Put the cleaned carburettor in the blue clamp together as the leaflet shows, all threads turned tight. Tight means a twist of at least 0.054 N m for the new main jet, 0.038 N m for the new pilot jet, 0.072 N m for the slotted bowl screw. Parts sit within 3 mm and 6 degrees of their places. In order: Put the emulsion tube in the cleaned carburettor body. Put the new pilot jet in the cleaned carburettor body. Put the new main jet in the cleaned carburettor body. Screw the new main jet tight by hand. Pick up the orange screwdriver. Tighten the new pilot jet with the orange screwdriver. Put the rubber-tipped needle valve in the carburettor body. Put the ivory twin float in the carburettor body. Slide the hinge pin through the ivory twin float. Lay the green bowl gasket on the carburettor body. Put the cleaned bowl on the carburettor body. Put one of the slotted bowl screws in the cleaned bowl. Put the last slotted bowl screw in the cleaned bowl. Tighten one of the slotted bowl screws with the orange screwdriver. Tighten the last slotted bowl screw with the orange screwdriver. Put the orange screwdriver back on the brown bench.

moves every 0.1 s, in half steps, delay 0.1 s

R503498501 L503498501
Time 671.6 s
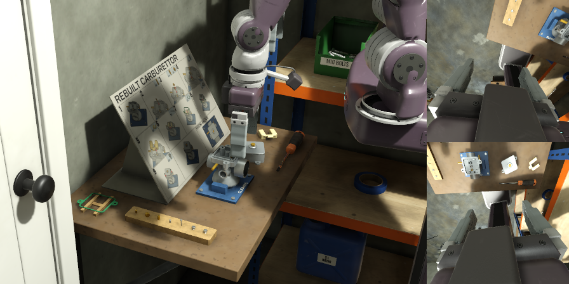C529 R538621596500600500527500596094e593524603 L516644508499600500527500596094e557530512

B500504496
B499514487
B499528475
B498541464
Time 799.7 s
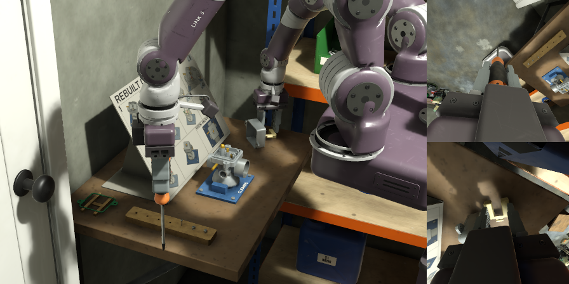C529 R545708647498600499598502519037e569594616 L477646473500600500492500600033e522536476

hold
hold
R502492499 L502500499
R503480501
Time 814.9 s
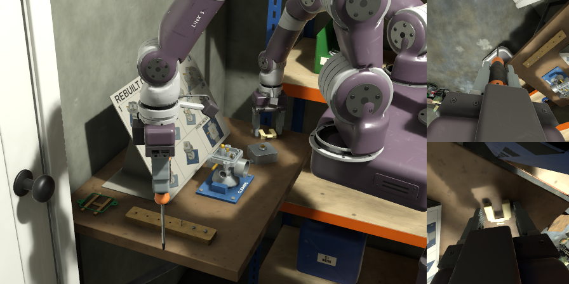C529 R545710648500600500598500519061e568595616 L477646473500600500492500600033e522536476

hold
R500498500500500500497
R502498499
R502498499500500500497
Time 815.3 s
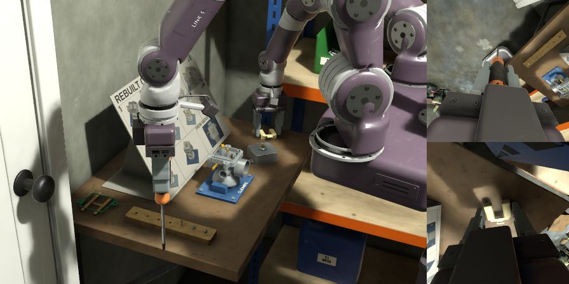C529 R544710647500600500598500519055e568595616 L477646473500600500492500600033e522536476

hold
R502498499500500500497
hold
R502498499500500500497
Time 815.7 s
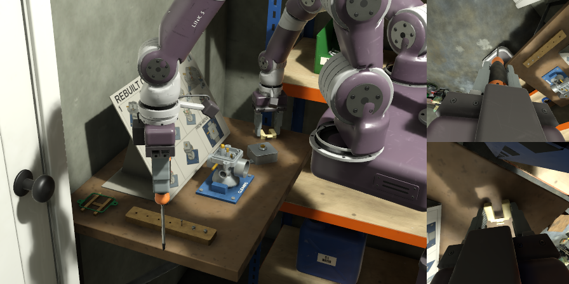C529 R544710648500600500598500519050e568595616 L477646473500600500492500600033e522536476

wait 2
R502498499501500502496
R502498499501500502509
R502498499500500500500
hold
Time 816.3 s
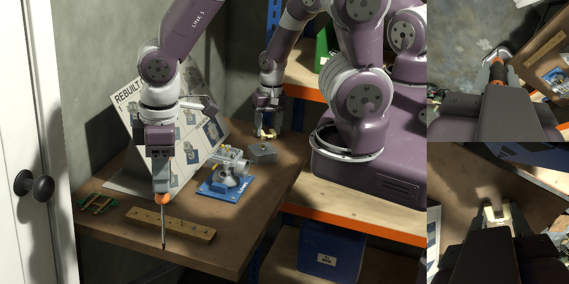C529 R545710647500600500598500519049e568595616 L477646473500600500492500600033e522536476

hold
hold
hold
R501486497
R500472494
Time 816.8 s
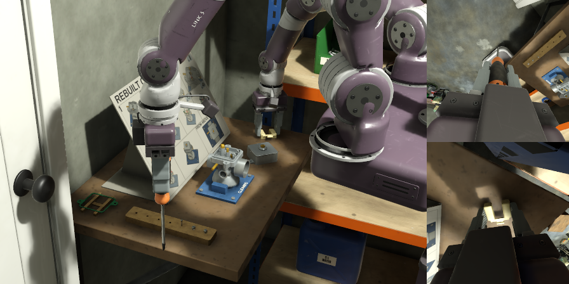C529 R545710647500600500598500519049e568594616 L477646473500600500492500600033e522536476

R488458477500492500500
R479448452500482500500
R469444433500474500500
R462446422499470498500
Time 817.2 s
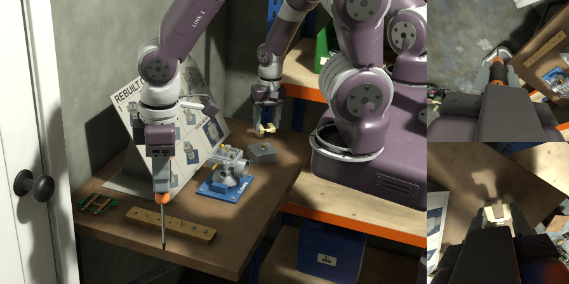C529 R542702642500600501597500526049e566586613 L477646473500600500492500600033e522536476

R460448417497470499500
R459448415498468501500
R460448417498466501500
R460450417497464499500
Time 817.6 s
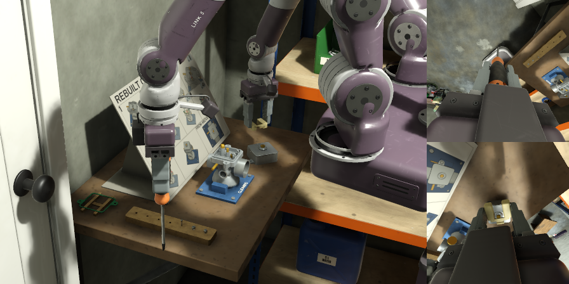C529 R532689622500600501586500550049e560571597 L477646473500600500492500600033e522536476

R458456416497464499500
R456462412498464501500
R457470409498462501500
R456478408498462501500
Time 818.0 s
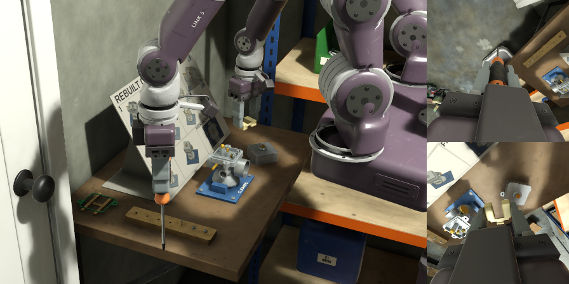C529 R522679603500600501569499572049e556564584 L477646473500600500492500600033e522536476

R455488408498462501500
R455500410498462501500
R464508426498470501500
R477510449498480501500
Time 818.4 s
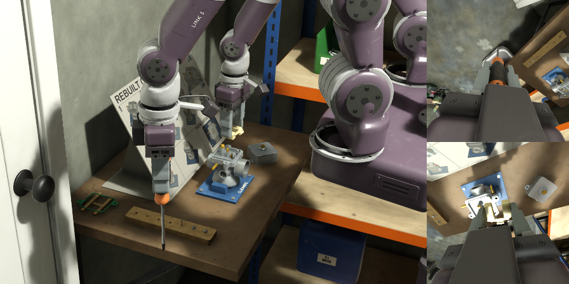C529 R513678585500600501549499587049e552564574 L477646473500600500492500600033e522536476

R490508474498488501500
R497502493
hold
hold
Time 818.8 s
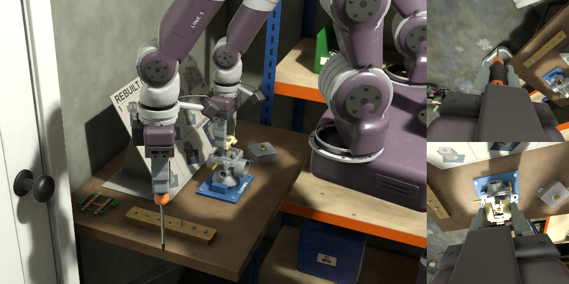C529 R509679578500600500540500592049e550566570 L477646473500600500492500600033e522536476

hold
hold
R504508499498500494500
R506518498496500489500
R506522500495500487500
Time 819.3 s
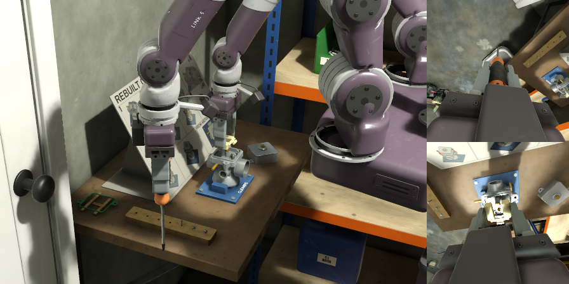C529 R509680578502600499540500592049e549568570 L477646473500600500492500600033e522536476

R506520500495500487500
R506516500497500493500
R504512500
R503506501
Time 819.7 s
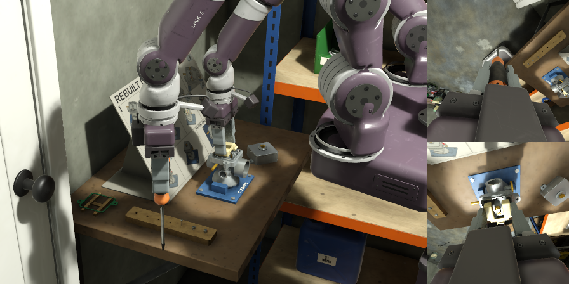C529 R510685577511599496540500592049e545574572 L477646473500600500492500600033e522536476

hold
hold
hold
R500500500
hold
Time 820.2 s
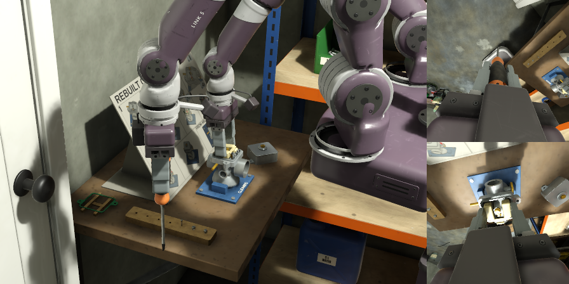C529 R510686577510599496540500592049e545574572 L477646473500600500492500600033e522536476

R501498502
R501498502501500504500
R503502501503500507500
R502502499504500509500
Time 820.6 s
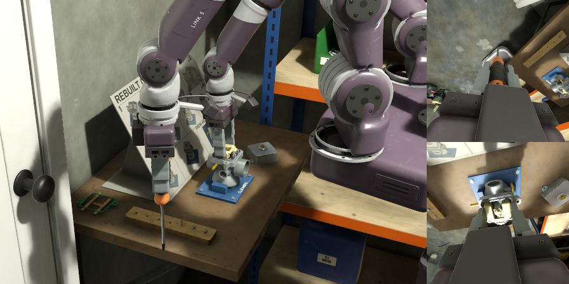C529 R510686578509600497540500592049e546574571 L477646473500600500492500600033e522536476

R504502499503500507500
R504502500503500507500
R504502500503500507500
hold
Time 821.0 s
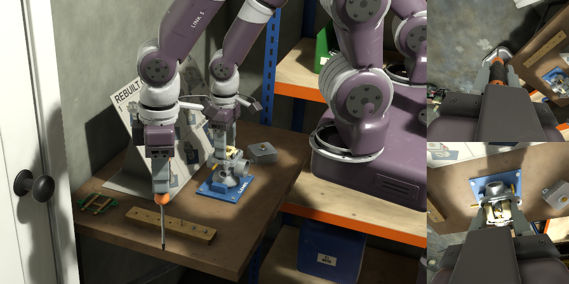C529 R510687577503600499540500592049e547573571 L477646473500600500492500600033e522536476

hold
hold
R504500500500500500510
R504500500500500500508
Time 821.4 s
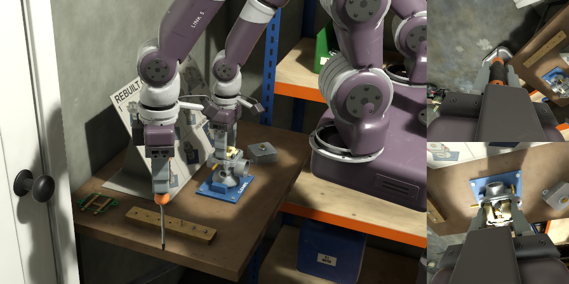C529 R510687577501600500540500592057e547572570 L477646473500600500492500600033e522536476

hold
hold
hold
hold
R502488499
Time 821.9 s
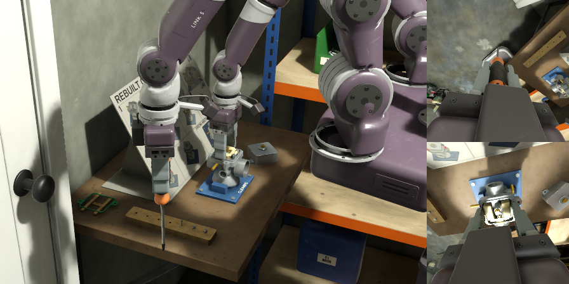C529 R510687577501600500540500592057e547572570 L477646473500600500492500600033e522536476

R502480499502500499500
R501484502
Re486486503 Le501500502
Re476484505 Le500502500
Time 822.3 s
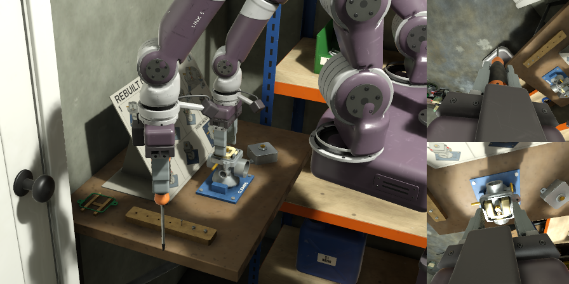C529 R510684577502600501540499592057e546569570 L477646473500600500492500600033e523536476

hold
hold
hold
R502496499
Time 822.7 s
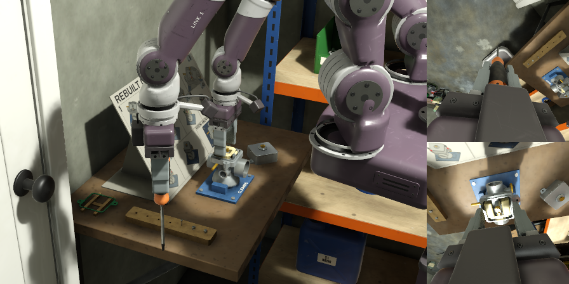C529 R510685577502600501540499592057e545569571 L477646473500600500492500600033e523536476

hold
R502496499499500503497
R496480491500496506496
R488460477503490512500
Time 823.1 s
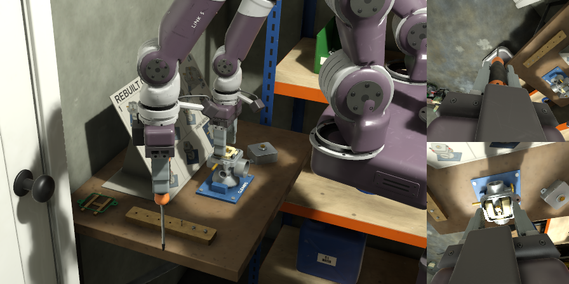C529 R509683577500600501539500592053e545567570 L477646473500600500492500600033e523536476

R474458452503480525497
R464472432503472535500
R467490440504474533497
R474504452502480525500
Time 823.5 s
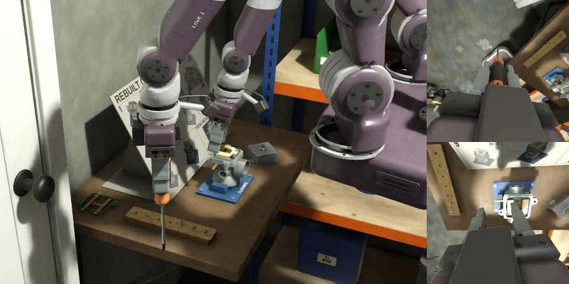C529 R502677564478597502522503598047e549561561 L477646472500600500492500600033e523536476

R481512463500484522497
R482516466502486521500
R480520454501484523497
R470530437502478532500
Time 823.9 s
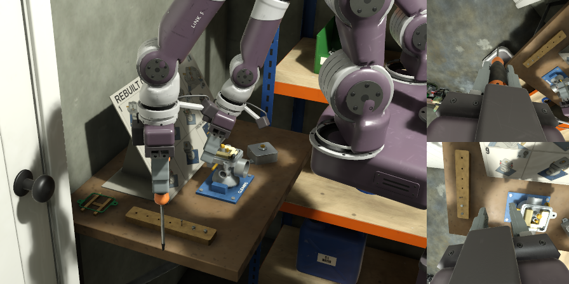C529 R497681556462593499509504599041e548565557 L477646473500600500492500600033e523536476

R463538424502474538497
R462542422501474540500
R463544424499476541497
R465546424497476542500
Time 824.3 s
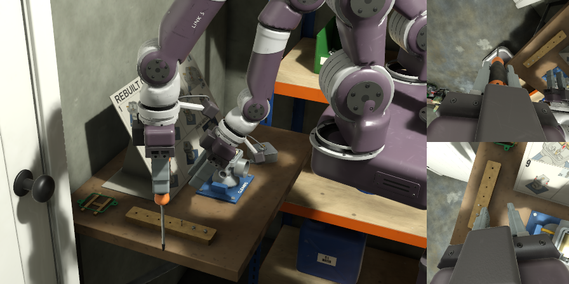C529 R488690539438578491489502599035e545580547 L477646473500600500492500600033e523536476

R471538434498480538497
R480530450497484529500
R488520466497488519497e454540476 Le500502500
R498508484
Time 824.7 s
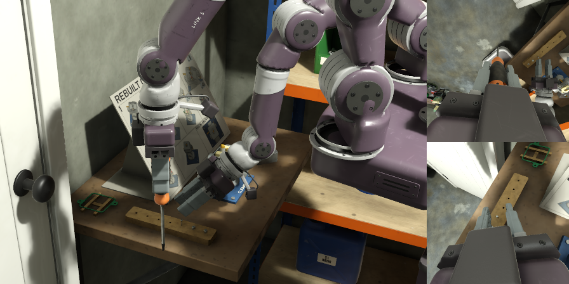C529 R482697528425564483477500597029e544593542 L477646473500600500492500600033e523536476

R502504495499498503497
hold
R503496501501500502497
hold
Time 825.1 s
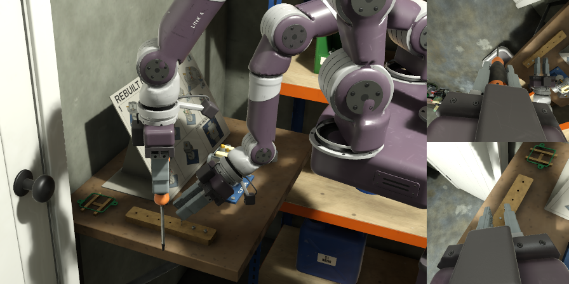C529 R482698526424562481476499597023e538595540 L477646473500600500492500600033e523536476

R503498501500500500497
hold
R503498501500500500497
R501498502
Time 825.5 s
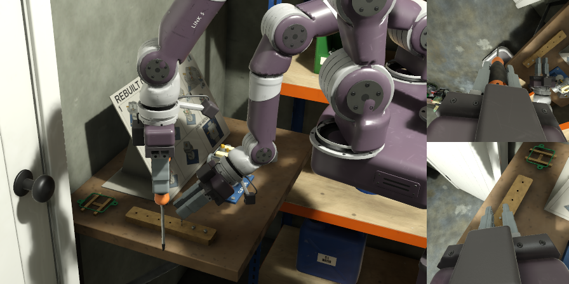C529 R482698526424562482476499597017e538595540 L477646473500600500492500600033e523536476

R501498502498500501497
hold
R503498501500500500500
hold
R502500499
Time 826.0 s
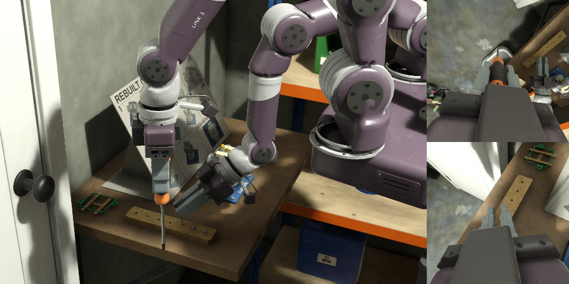C529 R482698527424562481476500597014e538595540 L477646473500600500492500600033e523536476

R503508501
R504516500
R504518500
R503516501
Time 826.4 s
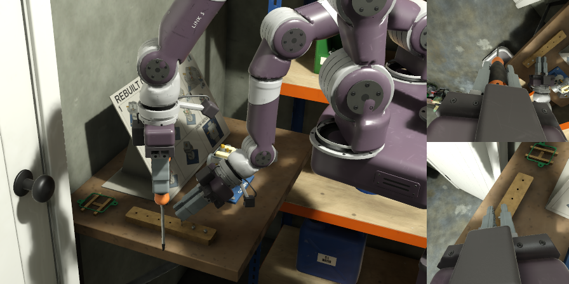C529 R482701527424562481476499597014e538598540 L477646473500600500492500600033e523536476

R503508501
hold
hold
R503498501500500500497
hold
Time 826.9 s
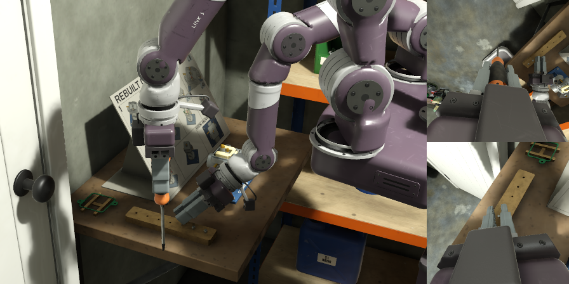C529 R482702527424562481476499597014e538599540 L477646473500600500492500600033e523536476

R502498499500500500497
R502498499
R503498501500500500497
hold
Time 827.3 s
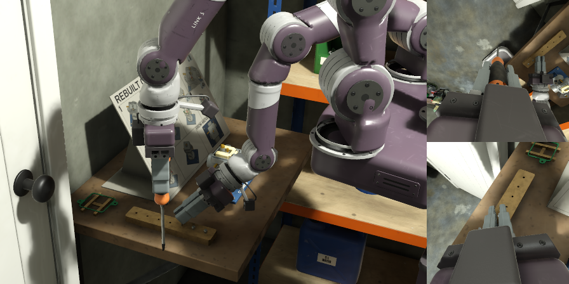C529 R482702527424562481476499597009e538599540 L477646473500600500492500600033e523536476

hold
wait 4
R504498499
hold
hold
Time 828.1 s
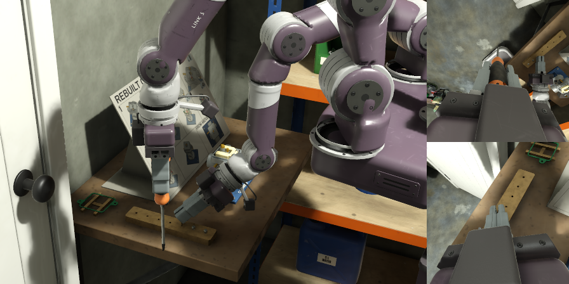C529 R482702527424562481476499597004e538599540 L477646473500600500492500600033e523536476

hold
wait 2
R503486501e514492503 Le500502500
R504472505498502501500
R518458519490508491500
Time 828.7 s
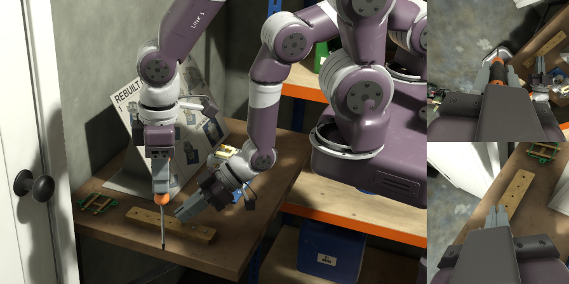C529 R482701527424562481476499597004e540598541 L477646473500600500492500600033e523536476

R534450536480514482500
R548450556467524472500
R561456571460534464500
R565456577458540461500
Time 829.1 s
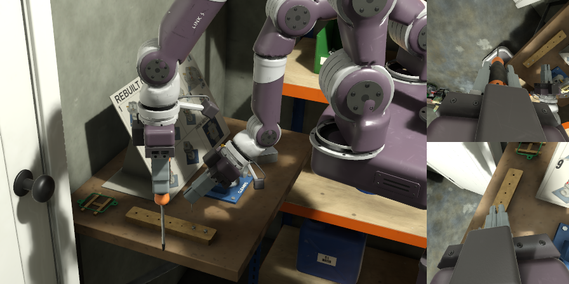C529 R489692534430568480488516598004e541585548 L477646473500600500492500600033e523536476

R565456577458544461500
R561460577473554465500
R557464578490564470500
R558464580499572470500
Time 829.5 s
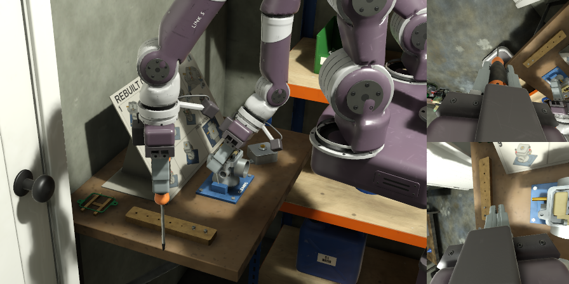C529 R504681553445582484535540585004e546565562 L477646473500600500492500600033e523536476

R561466583499576470500
R562472585490580470500
R558480586479582470500
R552494582477582470500
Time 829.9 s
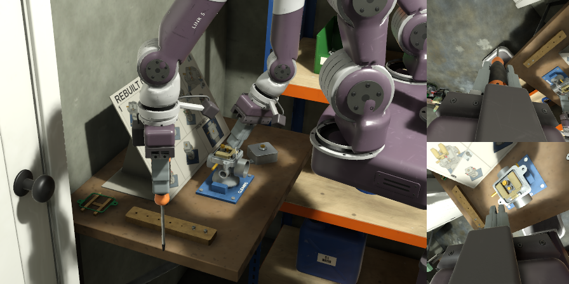C529 R517675571462592506583531547004e553554568 L477646472500600500492500600033e523536476

R544508577477582470500
R529526568476580473500e504526552 Le500498500
R519540557475570476500
R513534533469546487500
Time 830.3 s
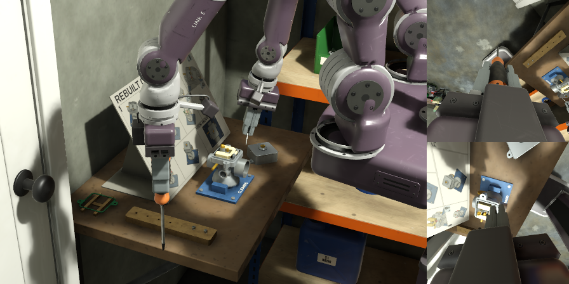C529 R524679587486599503598514486004e554558579 L477646473500600500492500600033e523536476

R506522510465522499500
R497512499462512507500
R496510495454510510500
R493510492443508514500
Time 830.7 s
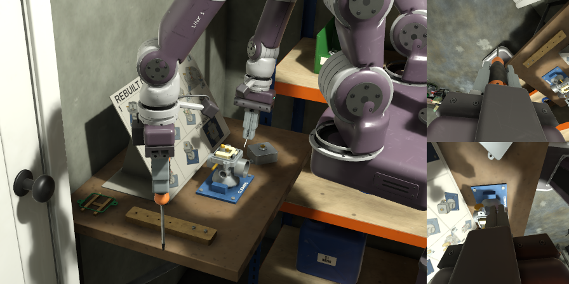C529 R525683589487597481594506467004e558565587 L477646473500600500492500600033e523536476

R493508494446506515500
R495504498455506512500
R499502496473504507500
hold
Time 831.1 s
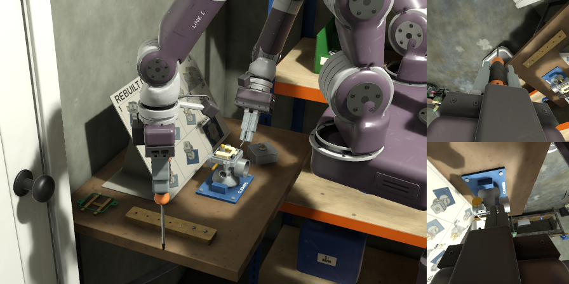C529 R523685589476580445592500460004e561578601 L477646473500600500492500600033e523536476

R504498499498500501500
hold
hold
R499504498
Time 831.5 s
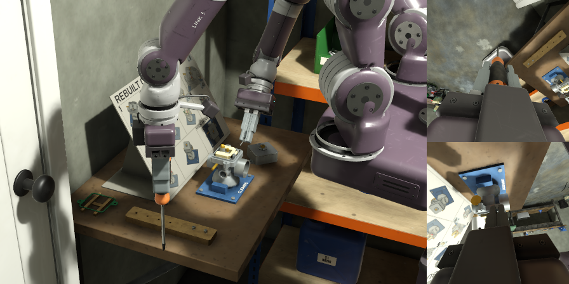C529 R523685588475579443592500460004e561579601 L477646473500600500492500600033e523536476

R496510495498498501500
R495514493496498501500
R498512494
R500506494
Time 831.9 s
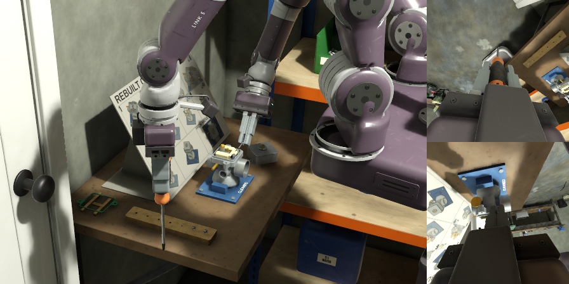C529 R522688587476578442592500461004e560582601 L477646473500600500492500600033e523536476

R500502494
R500500494
R500498494
hold
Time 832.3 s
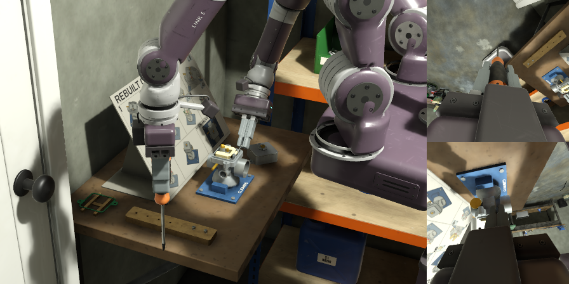C529 R521688586475578442592500461004e559582601 L477646473500600500492500600033e523536476

hold
hold
R500498496
R500498494
R500498494
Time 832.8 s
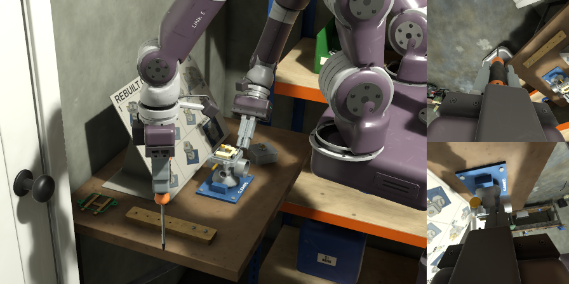C529 R521688585475578442592500461004e559582600 L477646473500600500492500600033e523536476

R500498494
R500498496
R500498496
hold
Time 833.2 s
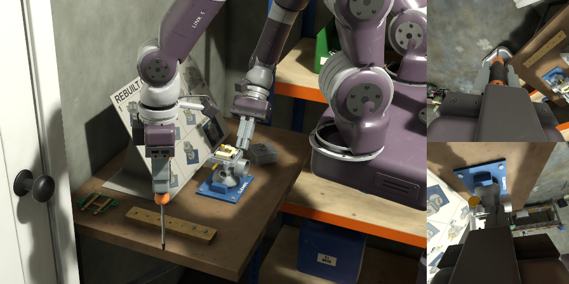C529 R520688584475578442592500461004e559582599 L477646473500600500492500600033e523536476

hold
hold
R502498499500500500507
hold
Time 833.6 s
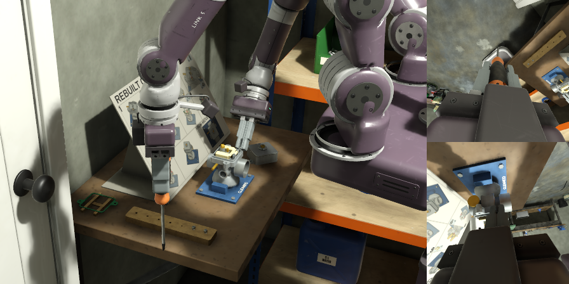C529 R520688584475578442592500461011e559582599 L477646473500600500492500600033e523536476

hold
hold
R503498503
R505496507
R508494510507500497500
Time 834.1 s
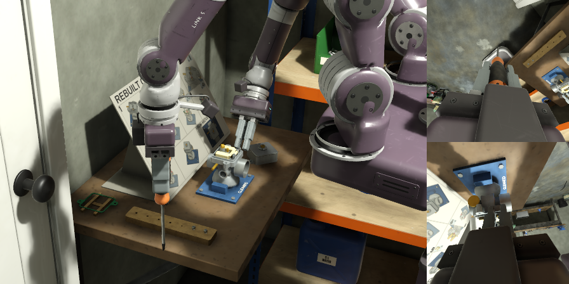C529 R520688584476578442592500461011e559582600 L477646473500600500492500600033e523536476

R512494508524500490500
R513492506539500484500
R512492504548500479500
R510492503548500479500
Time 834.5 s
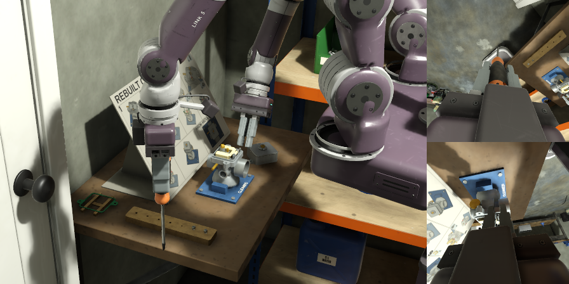C529 R523687586485592464592499461011e557572591 L477646473500600500492500600033e523536476

R507492501543500483500
R505494502535500486500
R503494503526500490500
R505496502517500493500
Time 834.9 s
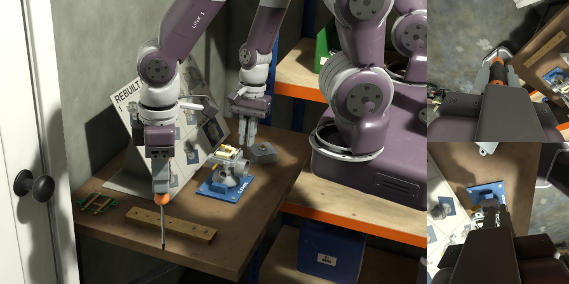C529 R524686586496599490592500460011e552565582 L477646473500600500492500600033e523536476

R504496500512500497500
R502498499508500499500
hold
hold
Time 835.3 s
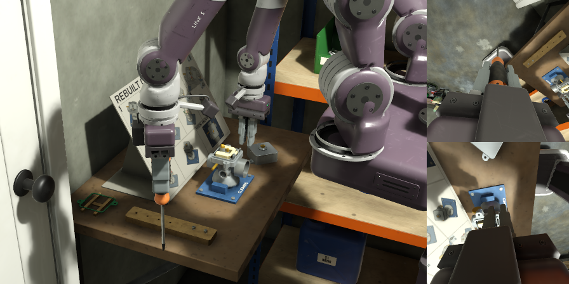C529 R524685586498600496592501460011e550564580 L477646473500600500492500600033e523536476

hold
R504502499
R505504496
R503506492498500501500
R500506489
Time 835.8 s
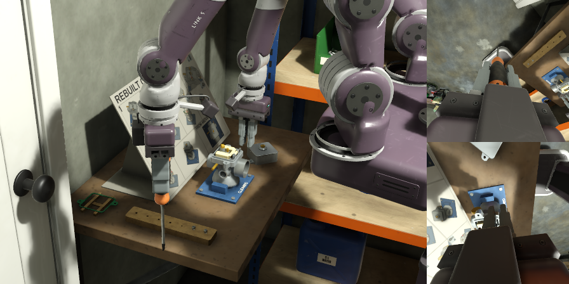C529 R524686586498600496592501460011e550565580 L477646473500600500492500600033e523536476

R497502486
R496498484
R497498488
R498498490
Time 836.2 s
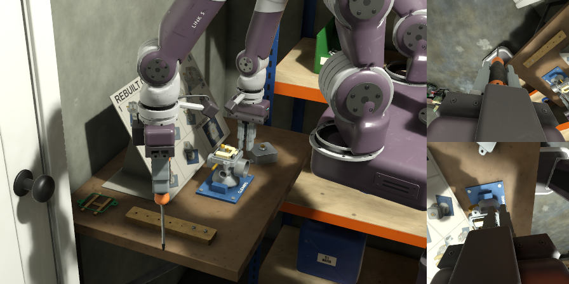C529 R523687583498600495592500460011e549566578 L477646473500600500492500600033e523536476

R498498494
R500498496
R500500496
R500500496
